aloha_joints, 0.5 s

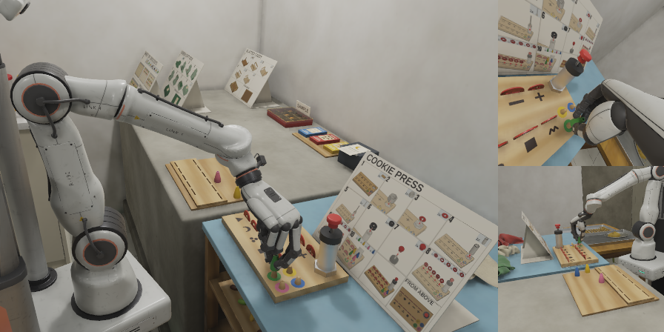R joints 21 -17 133 -65 63 60, 383 -264 899, -12 -10 -99, 26 -96 7, 8, tips 21 53 176, 34 82 178, 9 83 178, -14 61 80, -31 59 72. Torso joints 356. Base. Camera -196 -792 1520, 60 67 -44, 76 -65 6
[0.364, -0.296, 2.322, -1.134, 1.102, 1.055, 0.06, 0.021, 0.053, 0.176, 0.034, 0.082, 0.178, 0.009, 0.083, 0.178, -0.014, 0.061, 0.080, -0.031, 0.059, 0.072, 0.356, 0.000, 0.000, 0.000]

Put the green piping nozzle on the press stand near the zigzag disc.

[0.349, -0.276, 2.340, -1.168, 1.094, 1.107, 0.00, 0.023, 0.074, 0.169, 0.031, 0.070, 0.174, 0.008, 0.072, 0.172, -0.015, 0.061, 0.080, -0.030, 0.059, 0.072, 0.356, 0.000, 0.000, 0.000]
